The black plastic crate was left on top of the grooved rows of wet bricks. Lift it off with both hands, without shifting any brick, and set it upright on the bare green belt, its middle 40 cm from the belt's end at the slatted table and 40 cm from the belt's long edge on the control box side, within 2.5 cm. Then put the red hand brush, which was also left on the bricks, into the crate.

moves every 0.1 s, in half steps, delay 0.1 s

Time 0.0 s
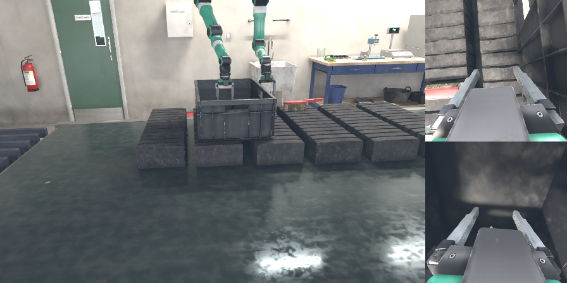C521 R518621721500600500400500492080e503517762 L590620739504588452400500492080e583542825

hold
R499490482496502498500 L501490482
R496476452490504498500 L504472452
R493460422484508497500e493472474 L508460414
R488450402480510495500 L509458383
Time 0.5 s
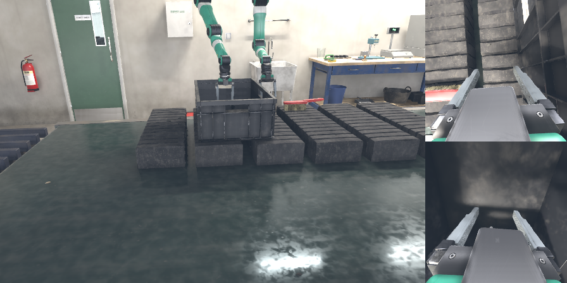C521 R518619717501600497400500493080e503516761 L590618736504588452400500492080e583542823

R483444397478510495500 L512462367
R479440397476510495500e485470471 L512462361
R477436397476510495500e483466469 L512456361
R473436397476510495500e483464471 L512448363
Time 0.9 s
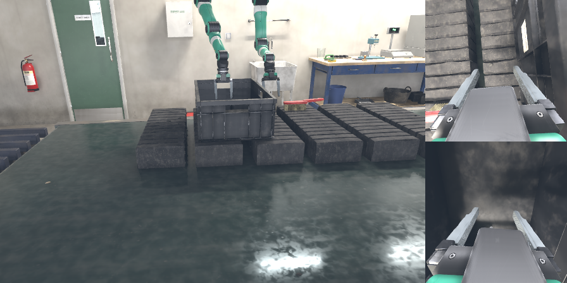C521 R515610701503599485400503499080e500512757 L592612715504588452400500492080e584540805

R467432397476510495500e479466471 L510436367502500500500
R463430398476510495500e477474477 L510426373
R457426396474512495500e471492489 L509416379
R453422394472512495500e469492489 L509408387
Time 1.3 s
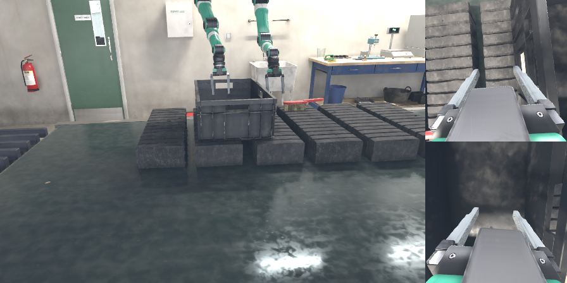C521 R510599685505596472400506504080e497506752 L593602694504588453400500492080e586531783

R443422398470516495500e469490485 L505404398500504500500
R436422403472518497496e469474481 L504404410500510500496
R431434425478522501500e475484487 L497420430500522500500
R432452453486524507494e482502499 L492444456498534500500
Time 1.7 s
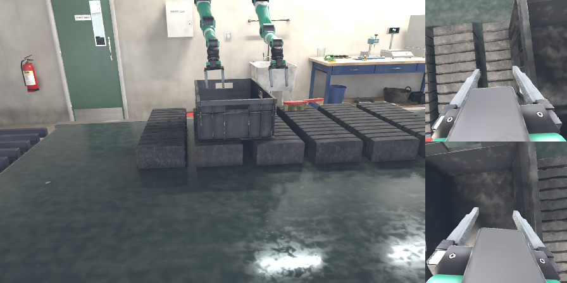C521 R501587669504590457401509511078e492504750 L594587678502588453400500495076e587517766

R435472481492526510500 L485468479498542500500
R440486499497528514500 L484486495498548500496
R446494506499526514500 L482496503498546500500
R454494506499524512500 L484498505498542500500
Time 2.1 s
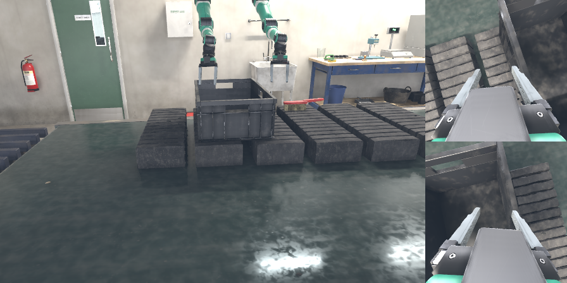C521 R490582665492588453403505525074e490506750 L592582674492588453402500518072e590509760

R466498506500518510500 L486500505498530500500
R480498503500510506497 L492500504
R492500502500504502497 L496500502500508500500
R498500502500502500497
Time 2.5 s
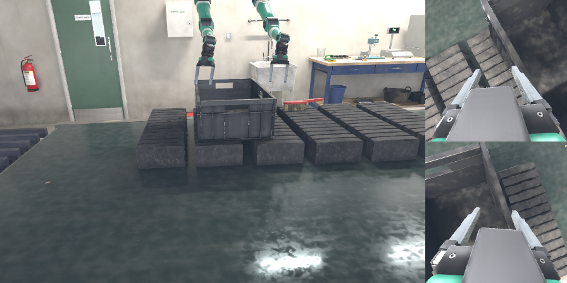C521 R485581666484587454406500534074e490506751 L590582674484587454406500533072e592507759

hold
hold
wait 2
B500499501
B498493505
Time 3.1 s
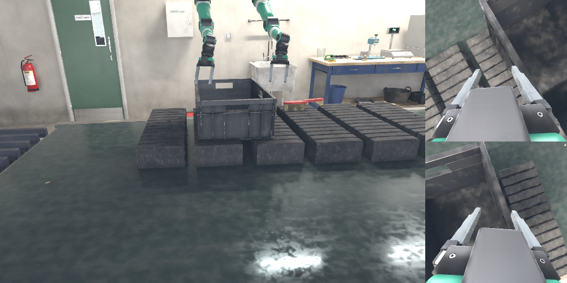C521 R485582666484588454406500534071e490507751 L590582674484588454406500534072e592507759

B496483514
R498500500 L498500500 B493470524
B491458534
B489448542
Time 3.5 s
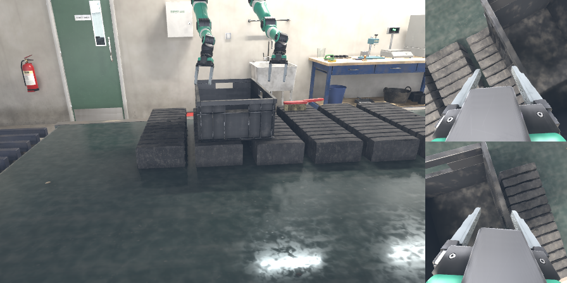C521 R484582665486587454405500530071e486507750 L588582678486588454405500530072e588507762

B488440548
B487435552
B487431555
B487430556
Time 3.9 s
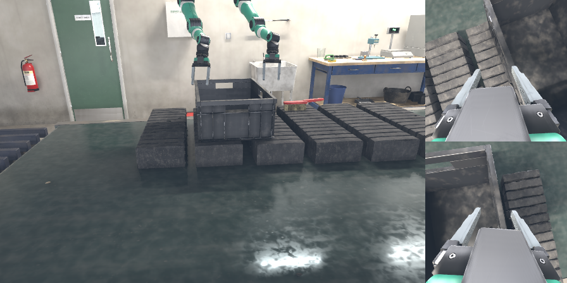C521 R481582662492588452401500517071e472507747 L582582689492587452401500517072e572507772

B487431556
B487435552
B488442547
B490450541
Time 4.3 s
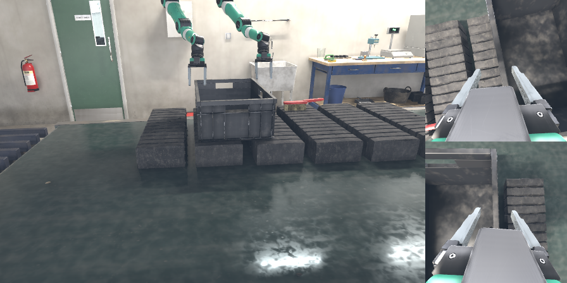C521 R477582659499588452400500502071e456507741 L574582701499587452400500502072e551507781

B492460533
B494471524
B496484513
hold
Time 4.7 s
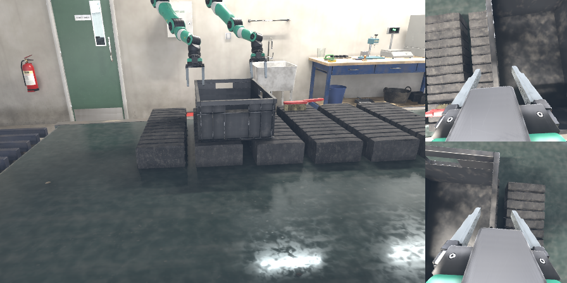C521 R476582656503588452400500493071e447507736 L568582706504587452400500493072e537507784

hold
hold
hold
hold
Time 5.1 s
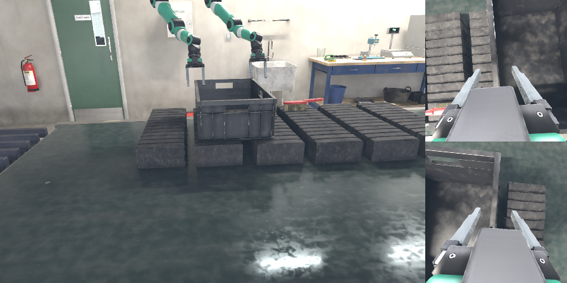C521 R476582656504588452400500493071e446507736 L568582707504588452400500493072e536507785

hold
B507499500
B516499501
B521499502
B515499502
hold
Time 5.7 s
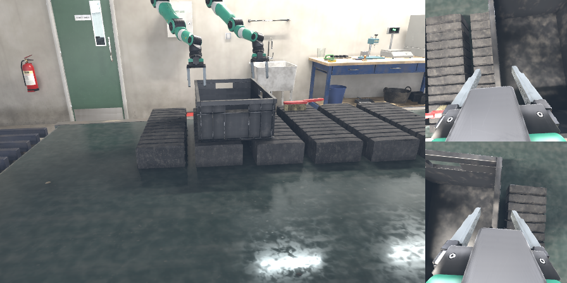C521 R479581651504587452400500493071e448507731 L571581702504587452400500492072e538507781

hold
hold
hold
hold
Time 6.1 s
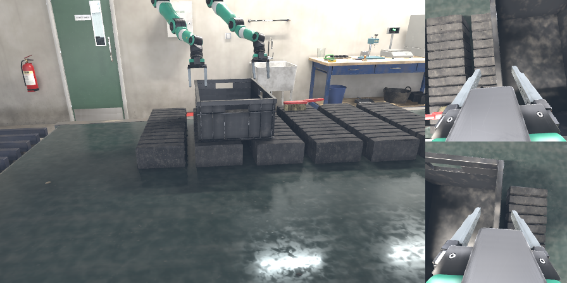C521 R480582650504588452400500493071e449507730 L571582701504588452400500492072e539507779

R497524512500500500492 L497524512500500500491
R493550524500500500483 L493550524500500500482
R490578544 L490578544
R492588554500500500478 L491590556500500500492
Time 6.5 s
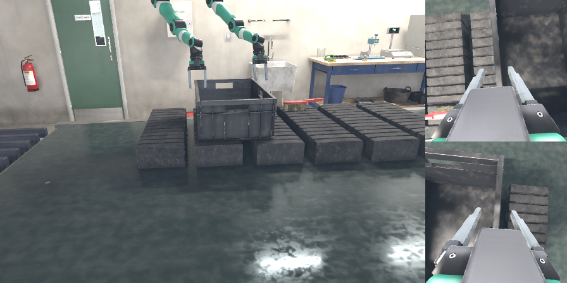C521 R479584652504588452400500493069e449508731 L571584702504587452400500492054e538508780

R495588560 L493588562
R495580558500500500497 L495580560
R496562546 L498560546
R497542532 L497542532
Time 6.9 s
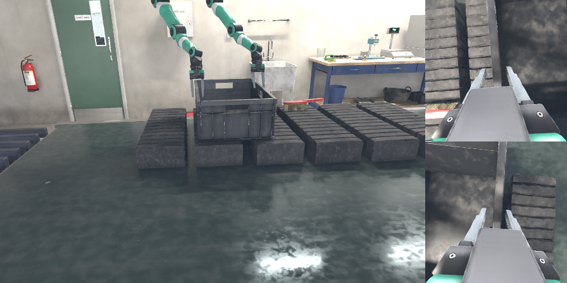C521 R478599662504588452400500493044e448515736 L570599713504587452400500492046e537515786

R499522516 L499522518
L500510508500500500497
hold
R500500500500500500460 L500500500500500500460
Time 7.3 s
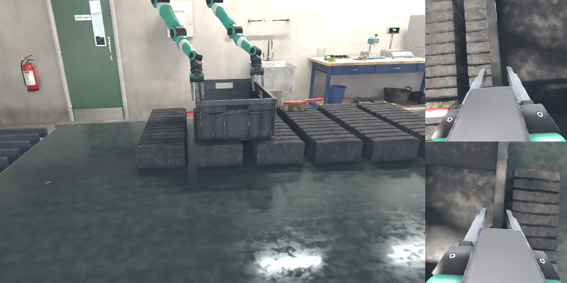C521 R478603665504587452400500493044e448517738 L569603716504587452400500492043e537517788

R500500500500500500460 L500500500500500500460
R500500500500500500460 L500500500500500500471
R502500500500500500472
hold
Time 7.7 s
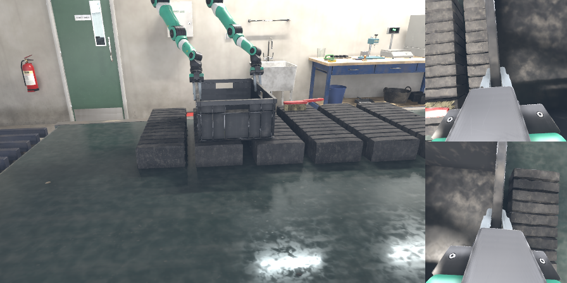C521 R477603665504588452400500493018e447517738 L569603716504587452400500492018e537517788

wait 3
R506486496 L506486496
R509472488 L509472488
R519448473 L517448473
R524428455 L524428455
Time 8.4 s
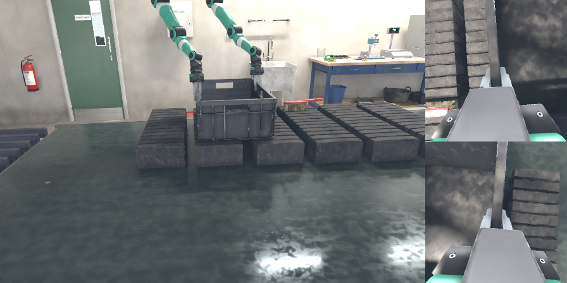C521 R478603665504588452400500492018e447518738 L570603716504588452400500492018e537518788

R528416451 L528424449
R526424457 L526428457
R519448471 L517450471
R513470481 L511470483
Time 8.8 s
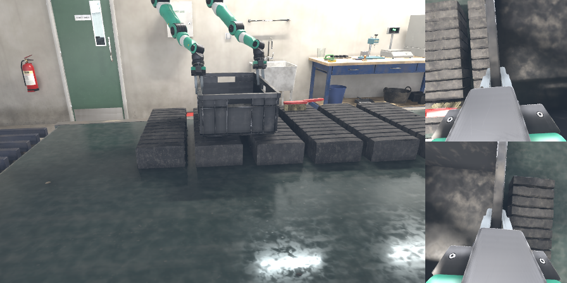C521 R481592659503588453400499493018e449513735 L573592710503588453400499492018e539512784

hold
hold
hold
hold
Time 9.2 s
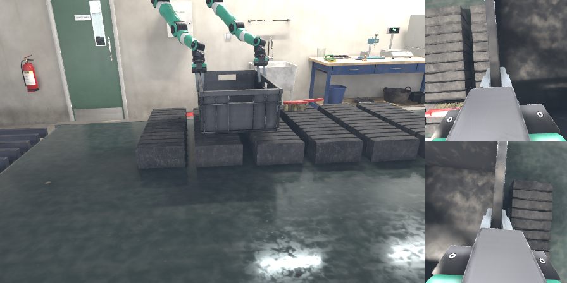C521 R482589657504588452400500492018e450511734 L574589708503588452400500492018e540511784

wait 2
B501500497
B502499490
B504499482
B505498475
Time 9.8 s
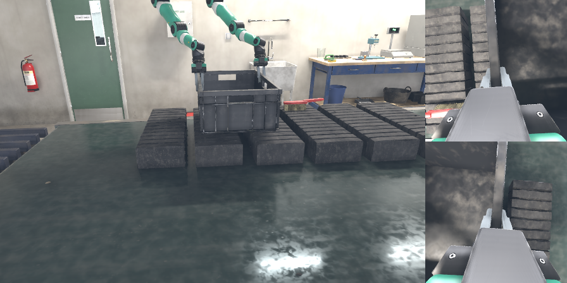C521 R481589657503588452400500493018e449511733 L573589707503588452400500493018e539511782

B507497468
B508497461
B510496454
B511496448
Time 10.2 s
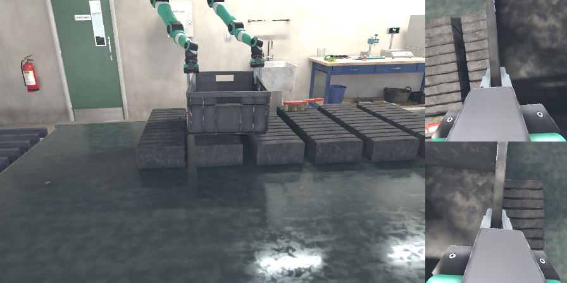C521 R468589653499588452400500502018e443511732 L564589695499588452400500502018e537511773

B512495442
B513495436
B515494431
B516493426
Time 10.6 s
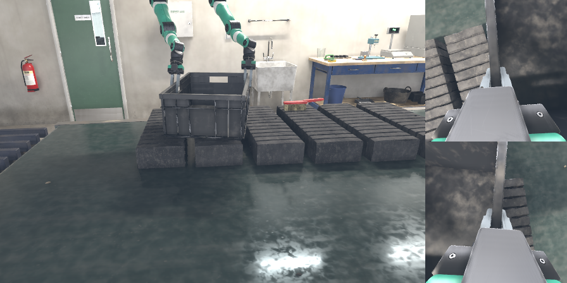C521 R444589648492588453402500517018e432511731 L545589675491588453401500517018e531511756

B517493421
B517493417
B518493415
B518492413
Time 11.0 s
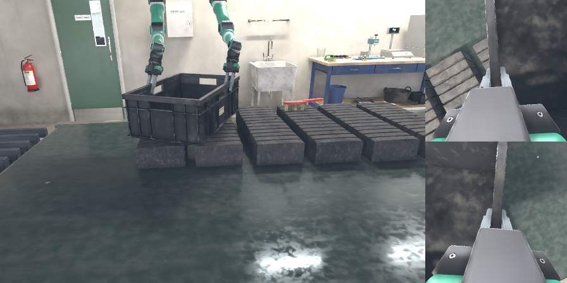C521 R410589648482588455408500538018e416511732 L515589653481588456407500538018e518511735

B519492410
B519491408
B519491408
B519491408
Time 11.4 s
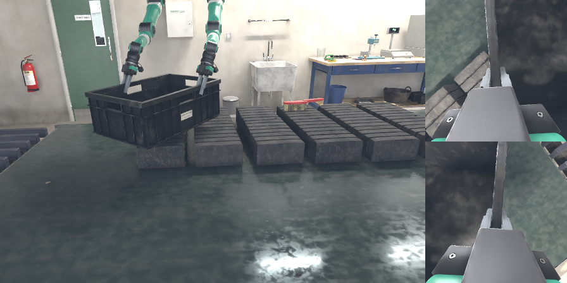C521 R372589658471588461420500560018e398511737 L475589636471588462420500560018e499511715

B519492408
B519492409
B518492412
B518492414
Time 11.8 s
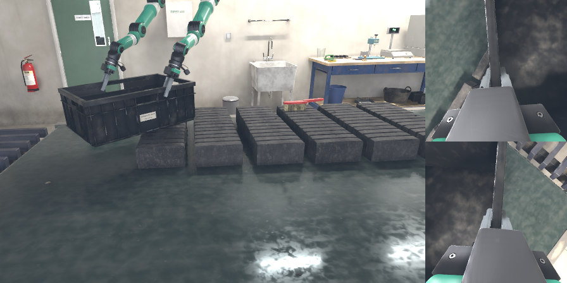C521 R337589677462588470438500578018e382511747 L431589630463588470437500578018e474511700

B517493417
B517493420
B516494424
B515494428
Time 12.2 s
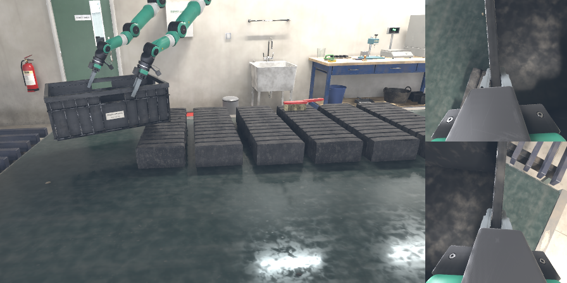C521 R312589698457587478455500589018e370511759 L395589633457588479455500589018e448511692

B514494433
B513495439
B512495445
B510496452
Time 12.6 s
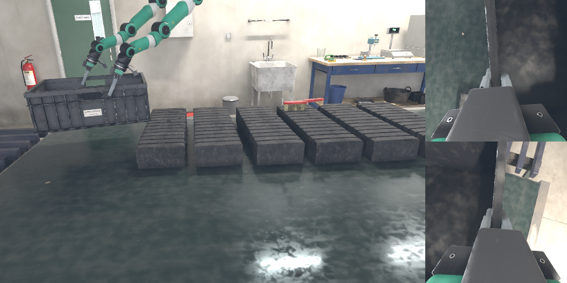C521 R292589726453587488475500597018e363511771 L358589644454588489475499597018e427511691

B509496459
B507498465
B506498472
B503499479
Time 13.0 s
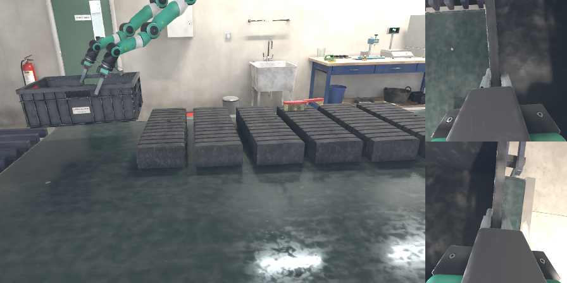C521 R284589743452587494487500599018e359511779 L340589654453588494487500599018e413511692

B501500487
hold
hold
hold
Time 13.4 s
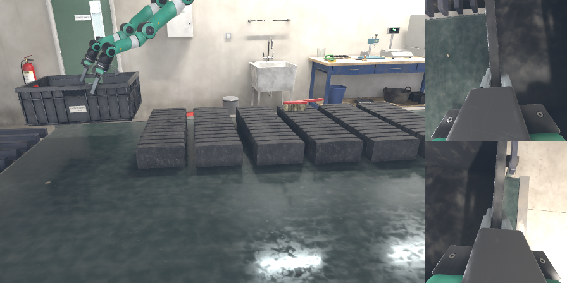C521 R282589749452587496491500600018e359511782 L334589658453588496491500600018e409511692

hold
hold
R499484488500500500500 L499486488500500500500
R499474478 L499474478
R498460464 L498462464
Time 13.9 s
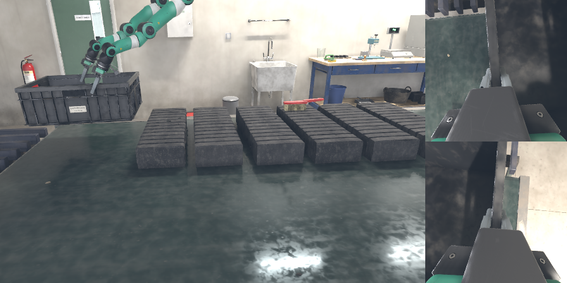C521 R282589749452588496491500600018e359511782 L334589657453588496491499600018e409511692

R494454456 L494454458
R494456460 L494458460
R494462466 L494462466
R495474476 L495474476
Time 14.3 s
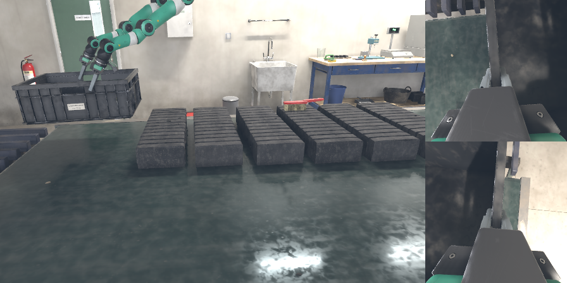C521 R282583743452588496491499600018e358508778 L335583652453588497491499600018e408507689

hold
L496492494498500502500
hold
hold
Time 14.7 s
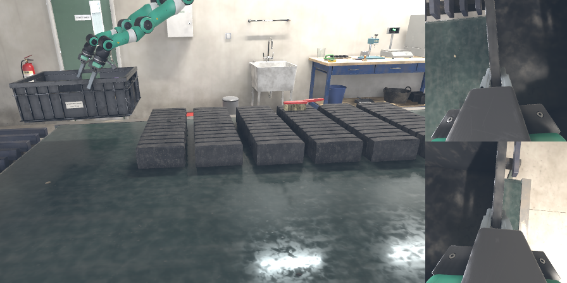C521 R282580741452588496491499600018e358505776 L334580650453588497491499600018e408504687

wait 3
R498498496e498506500 L498500496e498504498
R498508496e500516500 L498510496e500516500
R498522496e500530500 L498524496e500530500
R498538498e502546502 L496538498e500544502
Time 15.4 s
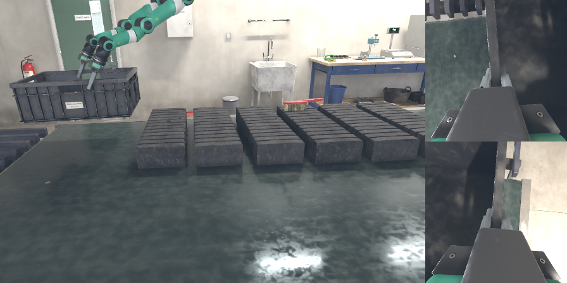C521 R282581741452588496491499600018e358506776 L334581649453588496491499600018e408504687

R496550498e498546500 L496550498e496542498
R496558496e492540496 L496558496e490530492
R496556496e494544496 L496558496e492538494
R496552496e498550498 L496554496e496546496
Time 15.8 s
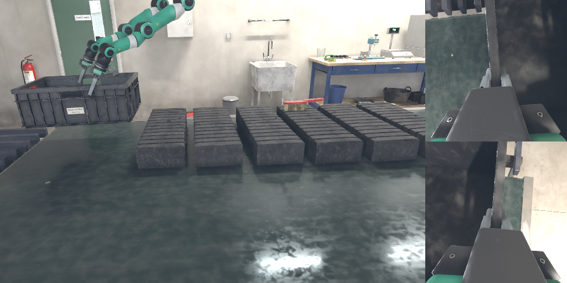C521 R282590741452587496491500600018e357512776 L334590650452588496491499600018e407510687

R496552496e498550498 L496552496e496548498
R496554496e498556500 L496554496e498556500
R494554496498500502500e500556500 L494556496e498556500
R496552496e502560502 L496552496e500560502
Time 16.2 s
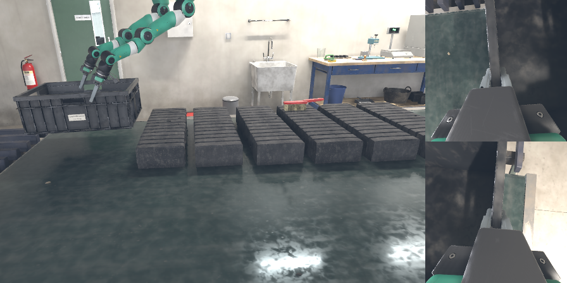C521 R282598741452588496491500600018e357520776 L334598650453588496491499600018e406518686

R496552496e500556500 L496552496e498554500
R496548496e502562502 L496550496e502560502
R496550496e500554500 L496552496e498552500
R496548496e502556500 L496550496e500556500
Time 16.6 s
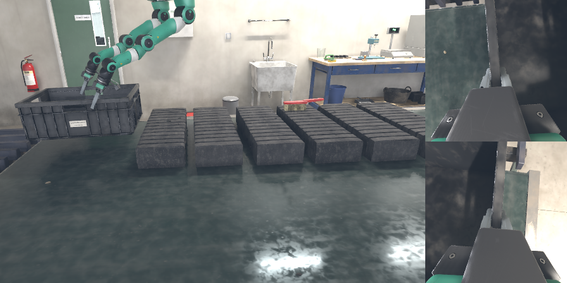C521 R282608741452588496491500600018e357529776 L334608650452588496491499600018e406527686

R496550496e500554500 L496550496e498552500
R496546496e502558502 L496546496e500558502
R496546496e500552500 L496548496e500552500
R496546496e500554500 L496546496e500554500
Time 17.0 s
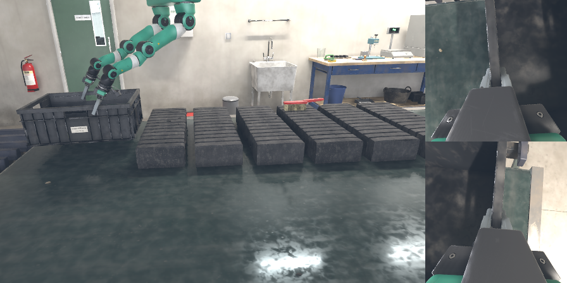C521 R282617741452588496491500600018e357538776 L335617650453588496491499600018e407535686

R494546496e502556502 L496546496e500556500
R496546496e500552500 L496548496e498550500
R496544496e502556502 L496546496e500552500
R496546496e500554500 L494546496e500552500
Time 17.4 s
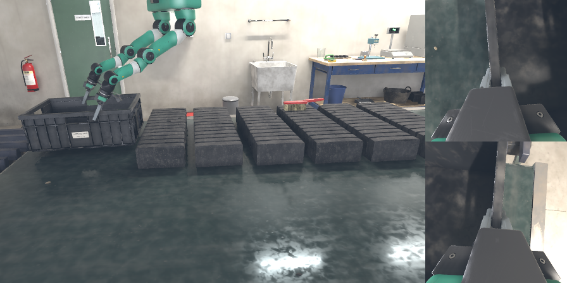C521 R282624741452588496491500600018e357546776 L335624650453588496491499600018e407544686

R496542496e504562504 L496542496e504564504
R496534496e506564504 L496534496e508574508
R496520496e506550504 L496522496e508558506
Re500526502 Le502528502
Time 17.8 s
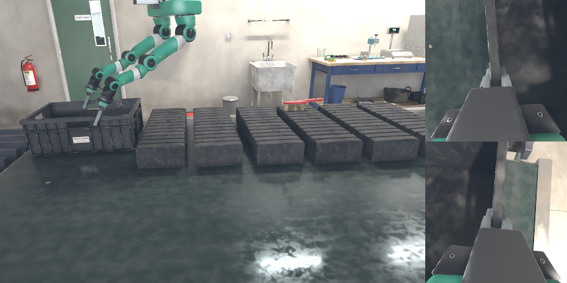C521 R282632741451587496491500600018e357555776 L334632650452588496491500600018e407553686

Re496504498 Le496502498
Re494496496 Le494494496
Re494494496 Le494494496
Re494496496 Le494494496
Re494496496 Le494494496
Re494494496 Le494494496
Re494494496 Le494494496
R498494498498500502500 L498494498498500500500
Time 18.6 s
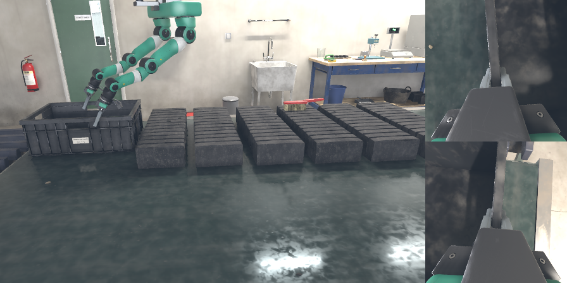C521 R282633741451587496491500600018e358559777 L334633649452587496491500600018e408557687

Re500500500 Le500500500
Re500500500 Le500500500
Re498504498 Le500508500
R496494496e498506498 Le500512500
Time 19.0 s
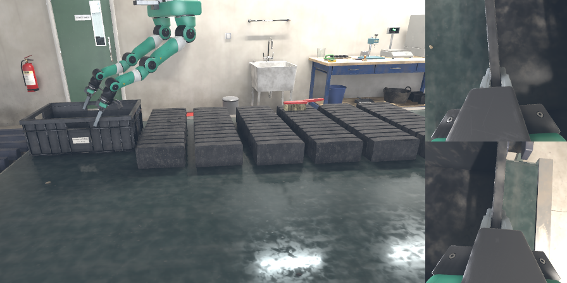C521 R282633741451587495491500600018e358558777 L334633649452587496491500600018e408556687

Re498506498 Le500510500
R500494498 L500494498
hold
L498496498
hold
